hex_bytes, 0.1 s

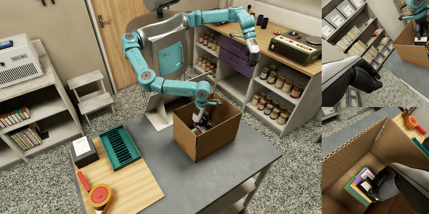R 182 819 727, 49 82 29, -71 57 -42, 11, tips 15 35 125, 21 61 125, 4 60 125. L 456 639 984, 2 100 -9, -26 9 96, 6, tips 15 -36 124, 21 -57 125, 4 -57 125. Base. Camera 972, -5 69 72, 100 7 0

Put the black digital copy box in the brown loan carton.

80382D802800800800DE58008008007FE80D800800800800800800800800800800EFC800800800800800800800800800800800800
